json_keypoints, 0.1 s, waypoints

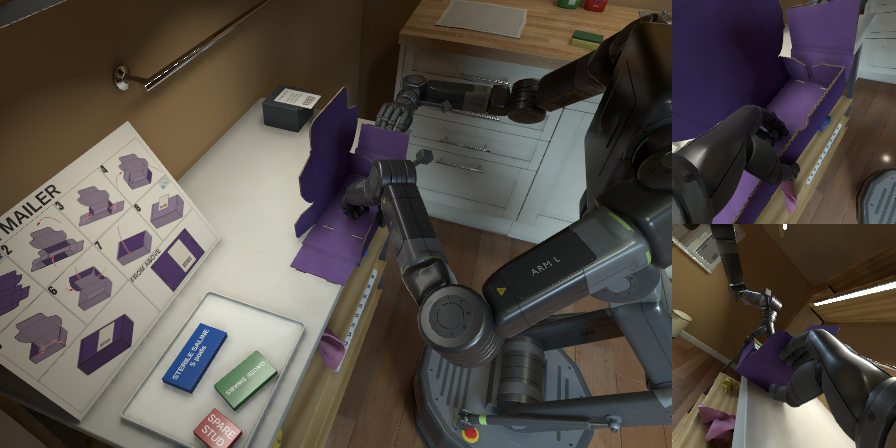R 473 -173 889, 8 79 -61, -2 61 79, 41, tips 15 18 124, 21 75 125, 4 75 125, -13 76 122, -28 78 109. L 455 46 840, -15 -14 -98, -84 53 5, 47, tips 15 -14 124, 21 -75 125, 4 -76 124, -12 -70 121, -27 -73 109. Base. Camera 290 770 1539, 23 -67 -70, -94 -35 2
{"right": {"points": [462.6, -267.6, 962.4, 473.2, -192.0, 864.9, 471.9, -154.2, 913.3], "thumb": [15.0, 18.4, 124.4], "index": [21.2, 74.9, 125.0], "middle": [4.0, 74.8, 125.3], "ring": [-12.7, 75.9, 121.8], "little": [-27.9, 77.6, 109.1]}, "left": {"points": [473.1, 62.3, 957.2, 427.0, 63.5, 841.4, 483.4, 27.8, 838.0], "thumb": [15.3, -13.9, 124.2], "index": [20.9, -75.4, 125.1], "middle": [4.0, -76.2, 123.6], "ring": [-12.4, -69.8, 120.7], "little": [-27.5, -73.2, 109.4]}, "base": [0.0, 0.0, 0.000]}

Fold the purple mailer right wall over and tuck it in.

{"right": {"points": [464.8, -236.6, 969.4, 475.8, -156.5, 875.5, 480.3, -121.4, 926.3], "thumb": [15.4, 18.1, 123.8], "index": [21.2, 75.1, 125.0], "middle": [4.8, 75.5, 125.2], "ring": [-12.7, 76.1, 121.8], "little": [-27.9, 77.4, 109.1]}, "left": {"points": [472.6, 62.2, 949.8, 423.9, 63.7, 835.1, 480.4, 27.7, 830.3], "thumb": [15.5, -13.8, 124.3], "index": [20.9, -75.5, 125.1], "middle": [4.1, -76.1, 124.5], "ring": [-12.5, -71.1, 121.3], "little": [-27.4, -73.8, 109.4]}, "base": [0.0, -0.1, -0.001]}
